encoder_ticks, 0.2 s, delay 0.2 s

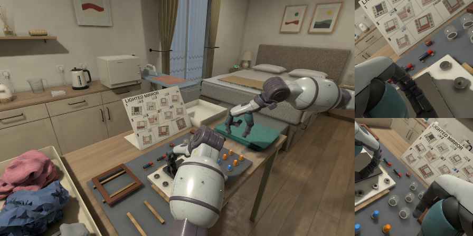R joints 83 69 -59 123 62 -66 33, 652 -272 174, 0 -1 -100, 94 34 0, 30, tips 21 23 153, 22 91 154, 8 54 93. L joints 65 21 -49 108 15 -95 50, 730 4 53, 2 3 -100, -100 0 -2, 119, tips 21 20 149, 30 -135 151, 6 -135 153. Torso joints 476. Base. Camera 315 440 599, 65 -62 -44, -68 -73 2
2989,2831,1378,3445,2759,1296,2426,30,21,23,153,22,91,154,8,54,93,2786,2287,1490,3273,2218,972,2622,119,21,20,149,30,-135,151,6,-135,153,476,0,0,2048

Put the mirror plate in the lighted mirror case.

2989,2831,1378,3445,2759,1296,2426,24,22,26,153,22,89,155,9,55,93,2787,2284,1488,3270,2217,972,2622,119,20,6,152,29,-120,156,6,-125,154,476,0,0,2048
